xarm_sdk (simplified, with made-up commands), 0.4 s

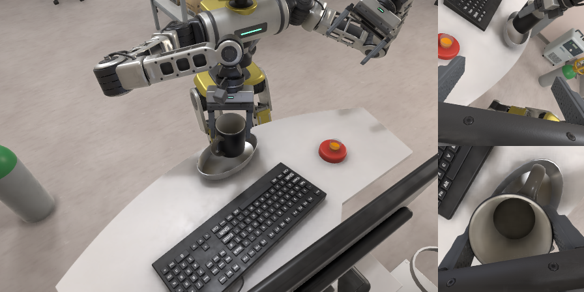R 425 -224 1075, 29 -14 -95, -45 -89 0, 79. L 383 142 1200, 16 -85 -51, -84 -38 38, 110. Camera 911 -448 1643, -61 24 -76, 41 91 -4
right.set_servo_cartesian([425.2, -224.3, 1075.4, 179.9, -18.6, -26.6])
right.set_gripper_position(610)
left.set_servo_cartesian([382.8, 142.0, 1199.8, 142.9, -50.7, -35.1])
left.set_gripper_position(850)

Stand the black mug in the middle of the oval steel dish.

right.set_servo_cartesian([424.7, -223.8, 1046.8, 179.9, -18.7, -26.6])
right.set_gripper_position(521)
left.set_servo_cartesian([382.7, 142.0, 1199.8, 142.9, -50.7, -35.1])
